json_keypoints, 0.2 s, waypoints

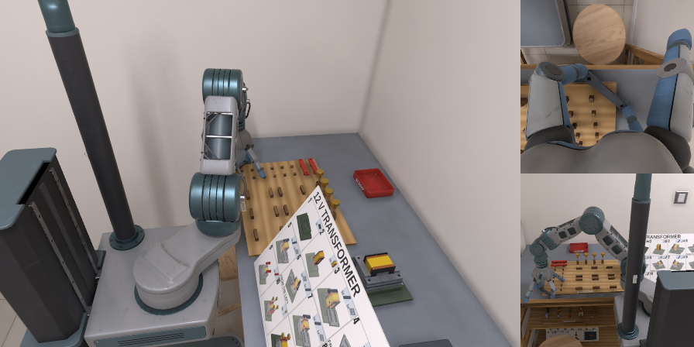R 273 535 20, 1 0 -100, 72 70 1, 93, tips 0 -56 157, 117 0 145, 0 56 157, -116 0 145. Base. Camera 186 -508 764, 13 79 -60, 99 -15 2
{"arm": {"points": [272.5, 535.0, 140.1, 232.8, 496.2, 19.7, 313.8, 574.6, 20.5], "thumb": [0.0, -56.1, 157.2], "index": [116.6, 0.0, 144.6], "middle": [0.0, 55.6, 157.5], "ring": [-115.5, 0.0, 145.3]}, "base": [0.0, 0.0, 0.000]}

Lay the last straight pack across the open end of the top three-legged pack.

{"arm": {"points": [272.7, 534.9, 146.9, 238.1, 501.5, 26.5, 308.5, 569.7, 27.3], "thumb": [0.0, -53.8, 156.7], "index": [114.6, 0.0, 145.6], "middle": [0.0, 51.3, 157.5], "ring": [-112.7, 0.0, 147.4]}, "base": [0.1, 0.0, 0.000]}
